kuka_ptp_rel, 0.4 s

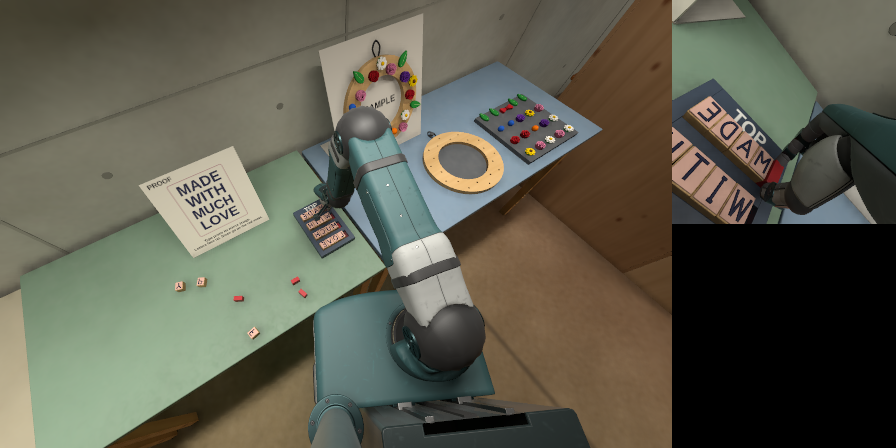R joints -16 68 99 -25 -13, 595 159 43, 7 -12 -99, 90 44 1, 13, tips 15 26 124, 15 64 126, 6 44 63. Torso joints 831. Base. Camera 5 168 945, 48 -4 -87, -8 -100 0

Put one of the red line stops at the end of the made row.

PTP_REL {A1 -0.03, A2 0.40, A3 -1.36, A4 2.33, A5 -0.11}
GRIP(0.0)
